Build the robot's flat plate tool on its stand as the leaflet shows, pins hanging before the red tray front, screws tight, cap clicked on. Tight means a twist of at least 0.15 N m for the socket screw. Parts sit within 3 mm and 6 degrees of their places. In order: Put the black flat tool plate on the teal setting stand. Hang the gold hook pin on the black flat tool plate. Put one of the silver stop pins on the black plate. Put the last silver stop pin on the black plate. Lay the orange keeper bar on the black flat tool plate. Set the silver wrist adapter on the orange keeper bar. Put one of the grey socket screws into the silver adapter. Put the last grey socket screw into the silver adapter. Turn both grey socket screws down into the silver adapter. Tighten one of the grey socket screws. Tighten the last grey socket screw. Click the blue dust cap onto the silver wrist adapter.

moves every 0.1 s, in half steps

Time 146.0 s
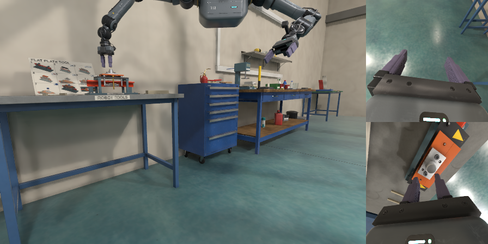C509 R369454578500600500599500486038e425330589 L608461467438562451446512584094e698389552

R493506492500534500500
R493512494500528500500
R497526495500518500500
R498538498500510500500
R500536500
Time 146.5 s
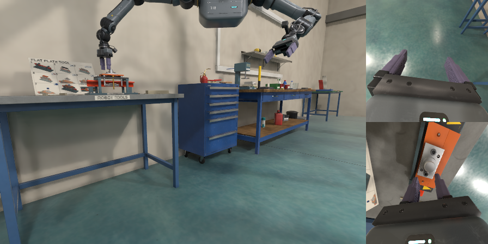C509 R367459577500600500593500465038e424336589 L608461467438562451446512583094e698390552

R500528502
R498516502
R500506500
hold
R500498500500500500462
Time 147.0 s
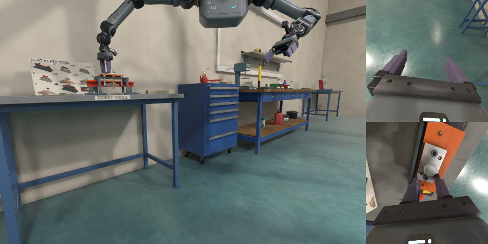C509 R367463577500600500593500464038e424340589 L608461467438562451446512584094e698389552

hold
R500500500
hold
hold
hold
hold
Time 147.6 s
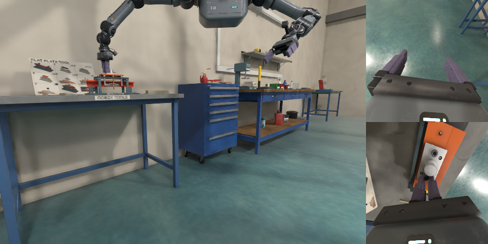C509 R367463577500600500593500464011e424340589 L608461467438562451446512584094e698390552

hold
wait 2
R498500502500544500500
R495500503500590500500
R495500505500606500500
R497500505500606500500
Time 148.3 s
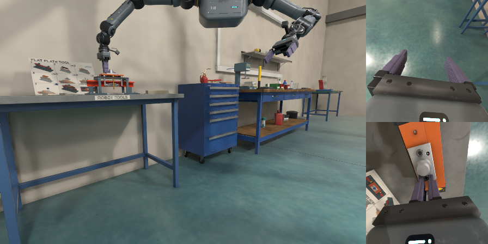C509 R366463578500600500554500416012e424341589 L608461467438562451446512584094e698389552

R499500504500590500500
R500500502500568500500
R500500500500538500500
R500500498500512500514
R500500498500502500508
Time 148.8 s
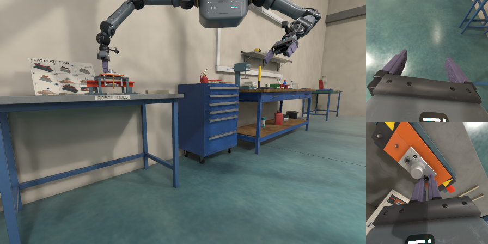C509 R366463579500600501515501401012e424341590 L608461467438562451446512584094e698389552

hold
hold
R500500500500494500500
R500500500500474500500
R500500498500450500500
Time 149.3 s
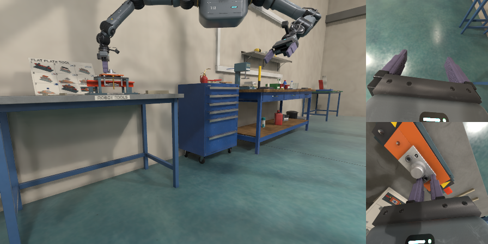C509 R366463578500600500529500404020e424341590 L608461467438562451446512583094e698390552

R503500495500422500500
R503500495500400500500
R505500495500394500500
R505500497500402500500
R503500497500440500500
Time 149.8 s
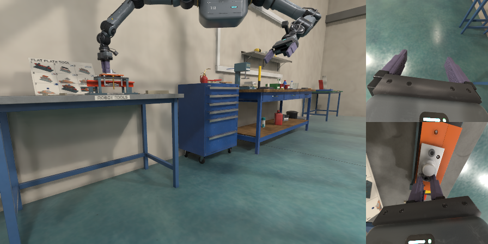C509 R367463577500600500592500460020e424340589 L608461467438562451446512583094e698390552

R500500498500478500480
R500500500
hold
hold
hold
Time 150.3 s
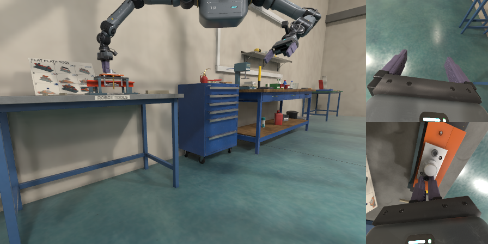C509 R367463577500600500593500465012e424340589 L608461467438562451446512584094e698390552

hold
R500500500500508500500
R498500502500546500500
R497500503500586500500
R497500505500604500500
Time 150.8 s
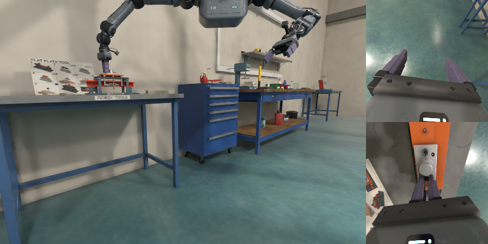C509 R367463578500600500570501428011e424340589 L607461467438562451446512584094e698390552

R497500505500604500500
R497500503500588500500
R500500502498568500500
R500500500498538500500
hold
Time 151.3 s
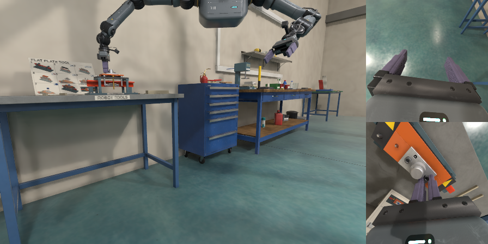C509 R366463579500600500516500401012e424341590 L608461467438562451446512584094e698389552

hold
R500500498500500500500
hold
R500500498500500500514
R500500498500500500512
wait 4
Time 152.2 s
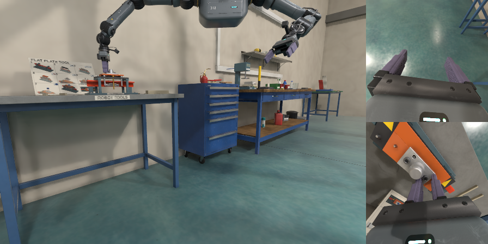C509 R366463578500600500516500401024e424341590 L608461467438562451446512583094e698390552

R500496502
R500474502
R500452502500498500514
R503452505500488500500
R510466508500476500500
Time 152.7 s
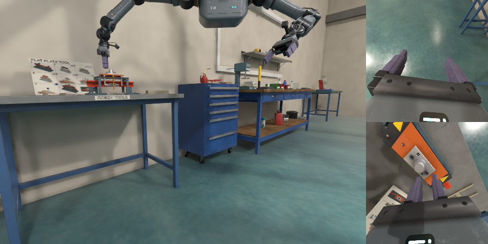C509 R367455579499600500522500403034e425334591 L607461467438561451446512584094e698389552

R516482512500468498500
R515492514500466498500
R515496514500466500500
R514496513500464500500e503480495
R514496513500464500500e502482492
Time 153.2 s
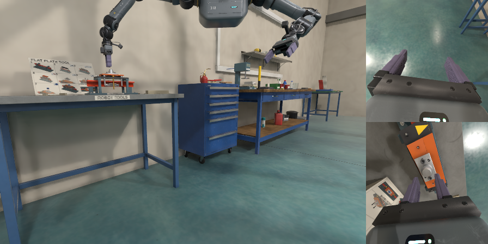C509 R371453583500600500553500415038e426327592 L608461467438562451446512583094e698389552

R514496511500466500500
R516496512500466500500
R515496514500466500500
R515496514500464500500
R515498514500464500500
